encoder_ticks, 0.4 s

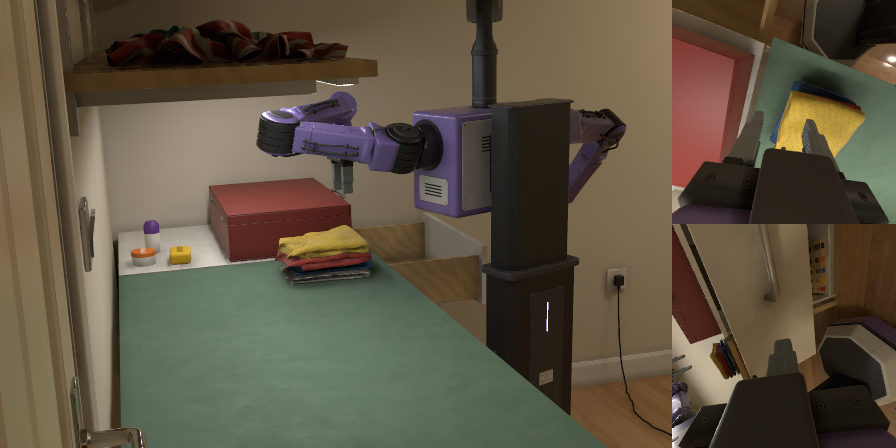R joints 82 83 45 89 15 -61 -30, 381 -371 716, 27 82 -51, -16 -48 -86, 0. L joints 118 70 76 134 -38 -112 0, 361 224 982, 0 0 -100, -98 17 0, 51. Torso joints 702. Base. Camera -1545 1453 1398, 82 -52 -22, -54 -84 -4
2977,2996,2563,3057,2216,1358,1709,0,3393,2848,2907,3576,1613,769,2046,51,702,0,0,2048

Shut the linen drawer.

2953,2963,2564,3058,2264,1374,1671,0,3392,2847,2907,3575,1613,769,2046,51,702,0,0,2048
